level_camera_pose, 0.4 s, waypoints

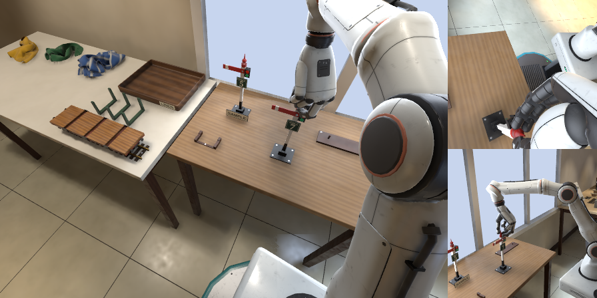R 254 450 530, -7 91 41, 18 41 -89, 11, tips 16 51 175, 33 79 176, 9 87 178, -15 61 79, -31 60 72. Base. Camera 738, 0 80 60, 100 0 0
R563612382493591541518541411011t500500500i500500500m500500500r500500500l500500500 B500500500

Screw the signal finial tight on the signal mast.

R563613383511591540476542412000t511526490i499496499m499482492r500500499l501500500 B500501500
